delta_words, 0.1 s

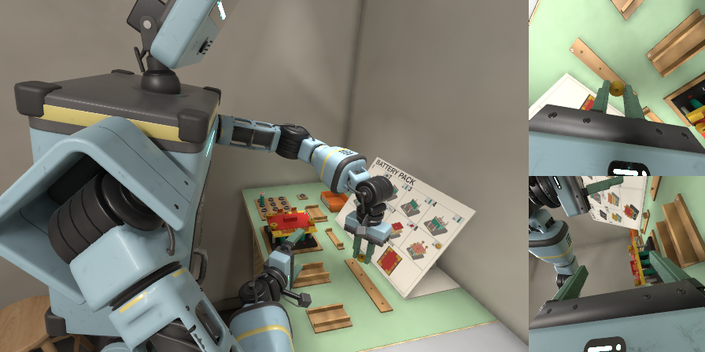R 95 504 635, 54 0 84, 1 100 -1, 110. L 278 533 647, -1 100 0, -71 -1 71, 25. Base. Camera 633, 0 40 92, 100 0 0

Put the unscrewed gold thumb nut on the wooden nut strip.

R right 0 L right 20 down 9 near 42 cw 10 close 9 B500500500
